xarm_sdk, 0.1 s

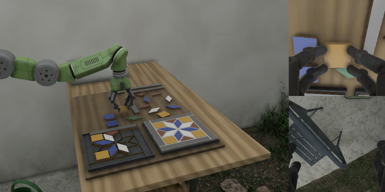R 445 -267 137, 0 0 -100, 0 100 0, 126, tips 18 -74 147, 18 74 147, -18 74 147, -18 -74 147. L 531 523 67, 0 0 -100, 77 64 0, 30, tips 18 23 146, 18 -24 146, -18 -23 146, -18 26 146. Base. Camera 1051 -509 630, -33 85 -41, 94 35 -5
right.set_servo_cartesian([445.5, -266.5, 137.3, -179.9, -0.1, 180.0])
right.set_gripper_position(850)
right.move_thumb(18.4, -73.8, 146.7)
right.move_index(18.4, 73.6, 146.7)
right.move_middle(-18.4, 73.6, 146.7)
right.move_ring(-18.4, -73.6, 146.7)
left.set_servo_cartesian([530.5, 523.4, 66.6, 180.0, 0.1, 129.9])
left.set_gripper_position(205)
left.move_thumb(18.4, 22.9, 145.7)
left.move_index(18.4, -23.5, 145.7)
left.move_middle(-18.4, -23.4, 146.0)
left.move_ring(-18.4, 25.7, 146.2)
base.move(0.0, 0.0, 0.0)

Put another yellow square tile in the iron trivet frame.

right.set_servo_cartesian([445.5, -266.9, 137.2, -180.0, 0.0, 180.0])
left.set_servo_cartesian([552.6, 484.3, 73.4, 180.1, 0.1, 129.3])
left.set_gripper_position(106)
left.move_thumb(18.4, 12.4, 142.1)
left.move_index(18.4, -6.0, 140.1)
left.move_middle(-18.4, -4.9, 139.5)
left.move_ring(-18.4, 5.7, 139.7)
base.move(0.1, 0.0, 0.0)
